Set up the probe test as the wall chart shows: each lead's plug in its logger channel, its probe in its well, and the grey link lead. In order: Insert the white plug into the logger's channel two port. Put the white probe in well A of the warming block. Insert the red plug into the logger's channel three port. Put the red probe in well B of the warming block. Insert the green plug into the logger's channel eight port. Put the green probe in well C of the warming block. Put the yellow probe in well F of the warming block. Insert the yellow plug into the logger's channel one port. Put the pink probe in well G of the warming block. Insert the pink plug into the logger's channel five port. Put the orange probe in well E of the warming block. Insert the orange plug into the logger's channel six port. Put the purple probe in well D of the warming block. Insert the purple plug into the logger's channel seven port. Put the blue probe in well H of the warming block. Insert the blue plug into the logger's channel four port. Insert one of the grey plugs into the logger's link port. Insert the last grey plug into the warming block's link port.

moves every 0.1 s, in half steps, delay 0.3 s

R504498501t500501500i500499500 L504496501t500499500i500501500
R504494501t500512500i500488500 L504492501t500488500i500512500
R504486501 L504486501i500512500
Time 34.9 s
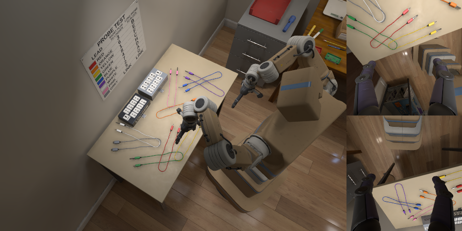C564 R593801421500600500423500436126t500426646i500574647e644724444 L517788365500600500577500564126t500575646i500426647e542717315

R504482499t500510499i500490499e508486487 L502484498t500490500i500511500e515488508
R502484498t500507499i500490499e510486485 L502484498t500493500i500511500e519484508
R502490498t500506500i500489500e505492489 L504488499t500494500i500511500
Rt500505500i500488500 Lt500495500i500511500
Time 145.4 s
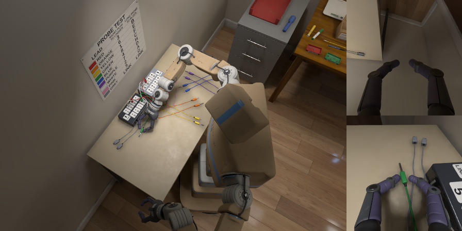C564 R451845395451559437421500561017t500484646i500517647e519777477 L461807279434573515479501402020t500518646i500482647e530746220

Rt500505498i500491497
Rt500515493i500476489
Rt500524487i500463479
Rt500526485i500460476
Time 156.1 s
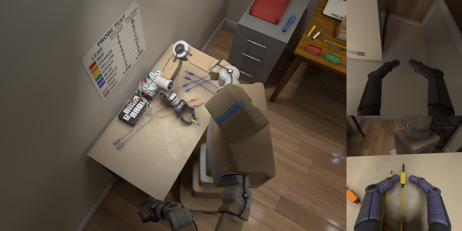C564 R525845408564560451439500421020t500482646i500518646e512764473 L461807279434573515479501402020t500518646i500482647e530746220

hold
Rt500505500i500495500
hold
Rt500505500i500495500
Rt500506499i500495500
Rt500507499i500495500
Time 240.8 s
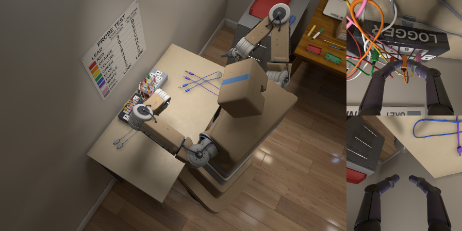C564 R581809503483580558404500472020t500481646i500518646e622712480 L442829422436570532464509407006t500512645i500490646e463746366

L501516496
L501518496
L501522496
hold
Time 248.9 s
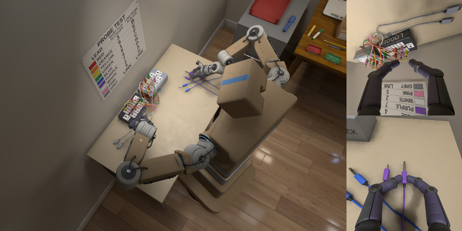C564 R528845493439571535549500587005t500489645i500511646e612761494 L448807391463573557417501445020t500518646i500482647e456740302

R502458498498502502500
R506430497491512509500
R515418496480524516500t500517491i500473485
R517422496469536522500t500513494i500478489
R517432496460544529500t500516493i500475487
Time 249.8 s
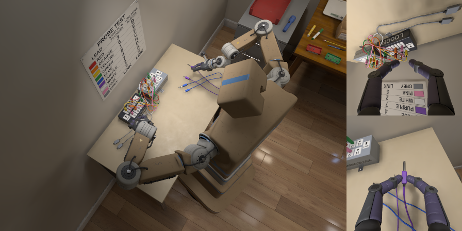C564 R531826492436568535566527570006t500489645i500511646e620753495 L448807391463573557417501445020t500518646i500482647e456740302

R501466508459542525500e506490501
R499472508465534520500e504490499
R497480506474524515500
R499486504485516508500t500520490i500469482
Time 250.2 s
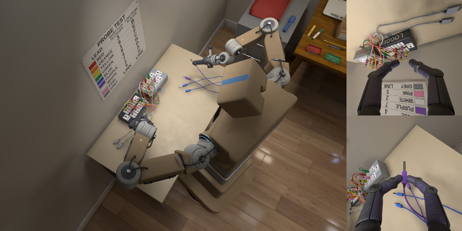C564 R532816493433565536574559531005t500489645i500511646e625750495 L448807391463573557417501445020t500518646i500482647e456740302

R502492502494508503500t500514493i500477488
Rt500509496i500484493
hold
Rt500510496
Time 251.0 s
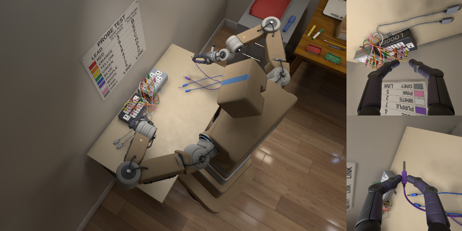C564 R531812495433565536570571503006t500488645i500511646e626748494 L448807392463573557417501445020t500518646i500482647e456740302

B500521549
B499525558
B499526561
B500524556
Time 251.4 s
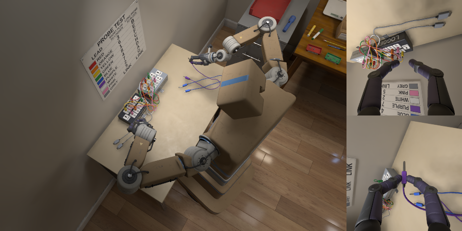C564 R524812491431565533570571506007t500488645i500511646e617748494 L445807384460573555419500441020t500518646i500482647e457740294

B500518543
B500511526
hold
hold
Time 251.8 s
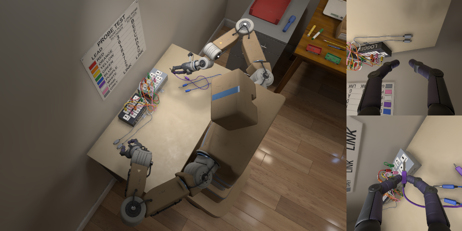C564 R496812472427565521568571518007t500488645i500511646e589748492 L437807353451573548430501429020t500518646i500482647e464740268

hold
hold
hold
hold
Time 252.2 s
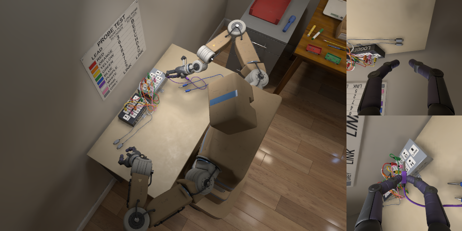C564 R490812467426565518567571521007t500488645i500511646e581748490 L436807345449573546433500425020t500518646i500482647e467740261

hold
R500492502490508503500
R495486505479518505500
R491480511463532509500
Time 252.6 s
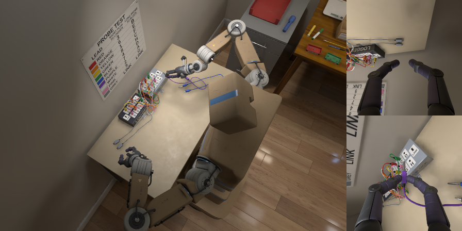C564 R490812466426565518567571521007t500488645i500511646e581748490 L436807345449573546434501425020t500518646i500482647e467740261

R484474516450542512500
R475470519442548511500t500512495i500482492
R471472521440550511500t500515493i500479489
R467476522440550511500t500517492i500475487
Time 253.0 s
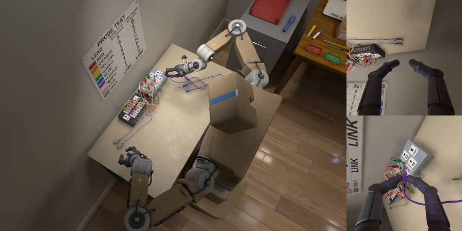C564 R489810468426565518566575501007t500488645i500511646e582748490 L436807345449573546433501425020t500518646i500482647e467740261

R463478523438552508500t500519490i500472484
R461480525439550506500t500521489i500469482
R459484525439550506500t500523487i500466478e473500491
R458488527439550506500t500523487i500466479e471504490
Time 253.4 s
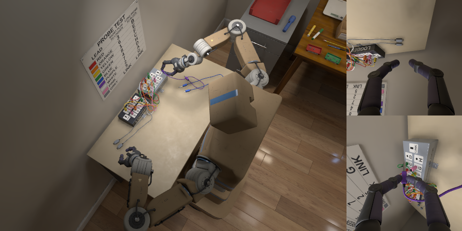C564 R482805472426566516550569448006t500488645i500511646e580747490 L436807345449573546433501425020t500518646i500482647e467740261

R459494525439548506500e471510490
R459504525439550504500
R463516522443546503500
R476536515461530503500
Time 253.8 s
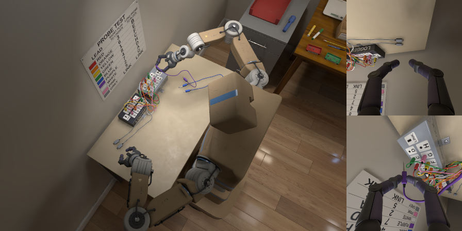C564 R473802478429569512521538410005t500489645i500511646e575748488 L436807345449573546433500425020t500518646i500482647e467740261

R489552507484512502500
R498554504t500521489i500469482
R502540500t500520490i500471483
R504528501t500514494i500479490
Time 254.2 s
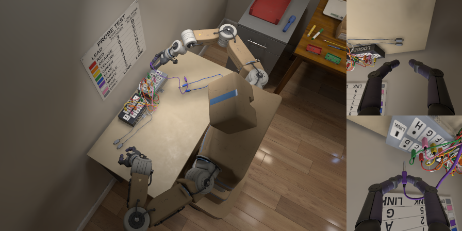C564 R465806482430571506491500400005t500489645i500511646e569752486 L436807345449573546433501425020t500518646i500482647e467740261

R504514501t500510496i500484493
R504506499
R502500498
hold
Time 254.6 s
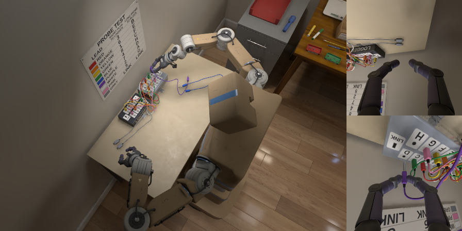C564 R465816483430571506489498401006t500489645i500511646e568758486 L436807345449573546433501425020t500518646i500482647e467740261

hold
hold
hold
hold
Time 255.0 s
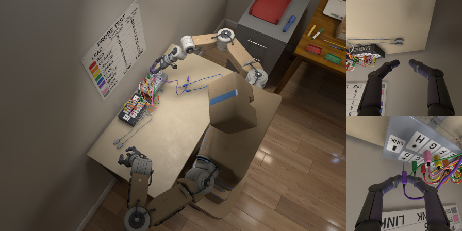C564 R465817483430571506489498401006t500488646i500511646e568759486 L436807345449573546433501425020t500518646i500482647e467740261

hold
R502500500
R502504502
R502508502
R502512500
R502514498
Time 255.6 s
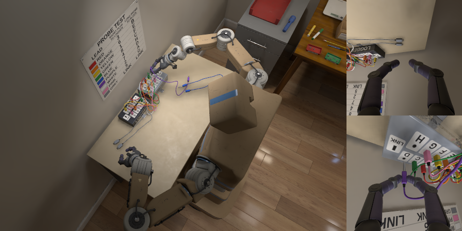C564 R465817483430571506489498401006t500488646i500511646e568759486 L436807345449573546433501425020t500518646i500482647e467740261

R502514498
R504508499
R504502501
hold
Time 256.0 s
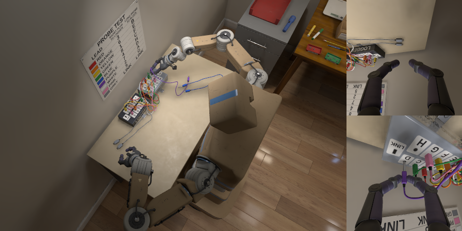C564 R464820483430571506489498401006t500488646i500511646e568760486 L436807345449573546433501425020t500518646i500482647e467740261

hold
hold
R502500498
R502504498
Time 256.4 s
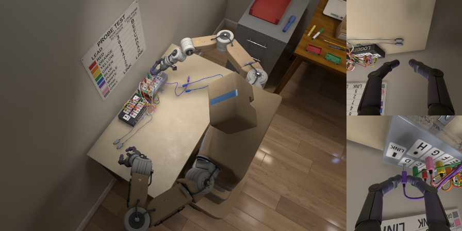C564 R465822483430571506489498401006t500488646i500511646e568761486 L436807345449573546433501425020t500518646i500482647e467740261

R502508500
R502510500
R504512501t500514494i500480491
R504514501t500516492i500477488
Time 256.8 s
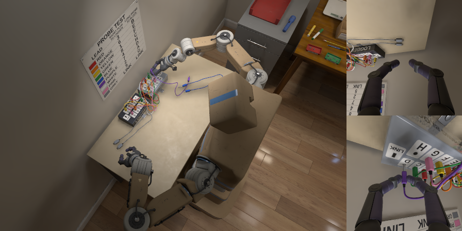C564 R464822483430571506489498401006t500488646i500511646e568762486 L436807345449573546433501425020t500518646i500482647e467740261

R502510500t500511495i500484492
R502512500t500513494i500480490
R504516499t500516493i500476488
R504518499500500498500t500518491i500473486
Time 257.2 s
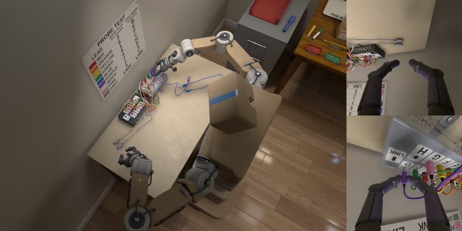C564 R464824483430571506489498401006t500489645i500511646e568763486 L436807345449573546433501425020t500518646i500482647e467740261

R502518500t500520489i500470483
R504516499t500522488i500467481
R504512499t500523487i500466479
R504510499
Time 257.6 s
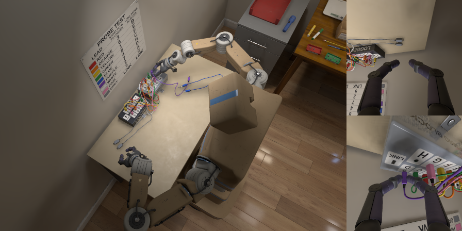C564 R464826483430571506489498401006t500489645i500511646e568764486 L436807345449573546433501425020t500518646i500482647e467740261

hold
hold
R504504501t500521489i500468481
R504498501500500500500t500511495i500481491
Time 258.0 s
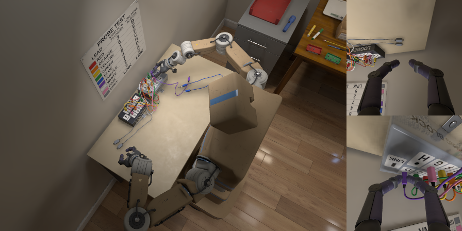C564 R464828483429571506489498401005t500489645i500511646e568765485 L436807345449573546433501425020t500518646i500482647e467740261

R504496501t500498500i500499499
R506496501t500492501i500506501
R518484500t500492501i500507501
R533468498i500506501
R555444495t500498500e548466522
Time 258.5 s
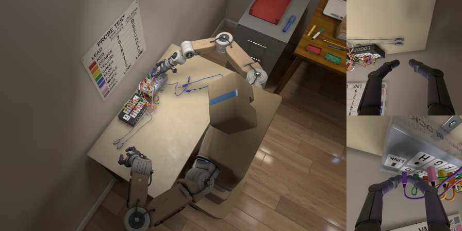C564 R464827483429571506489498401007t500488645i500512646e568765486 L436807345449573546433501425020t500518646i500482647e467740261

R575430493i500501500
R587430499507494495500t500501500i500499500
R588442505516486488500
R567466511527478481500
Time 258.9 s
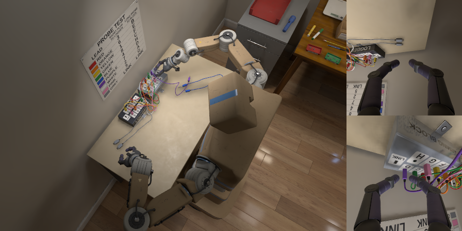C564 R471822483429571507489498401021t500481646i500519647e574761488 L436807345449573546433501425020t500518646i500482647e467740261

R549484512533472476500
R529496510527476479500
R518496504518482486500
R510498501
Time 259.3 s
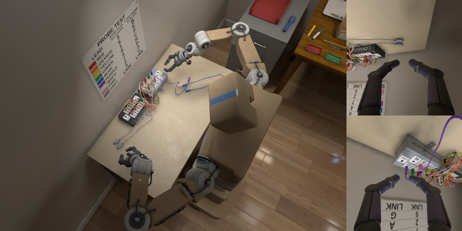C564 R487810483434574509498510401020t500482646i500518647e586753492 L436807345449573546433500425020t500518646i500482647e467740261

hold
hold
hold
B499501500
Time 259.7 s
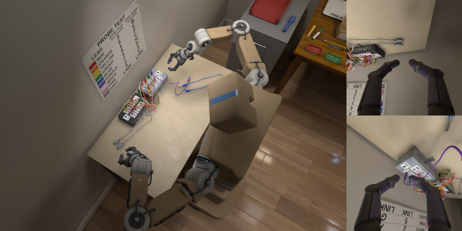C564 R492810485440579511513523404020t500482646i500518647e586750491 L436807345449573546433501425020t500518646i500482647e467740261

B493506500
B482515500
R503492492502500500500 B470524500
R503492490 B463529500
R503494492 B463529500
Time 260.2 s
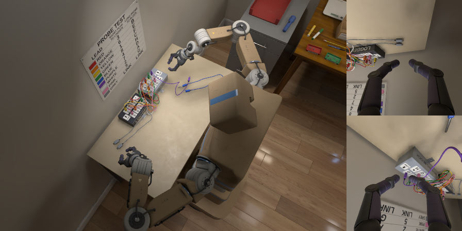C564 R492811484441580511513523403020t500482646i500518647e586750490 L436807344449573545433500425020t500518646i500482647e467740259

B469525500
B478517500
hold
hold
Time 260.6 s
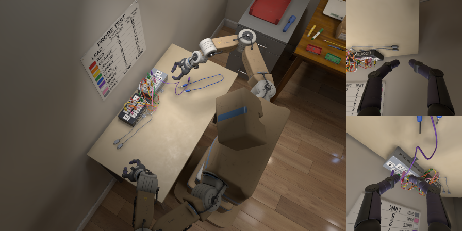C564 R499809466440579512513524404020t500482646i500518647e592750474 L443807326449573546433501425020t500518646i500482647e474740243

hold
hold
hold
hold
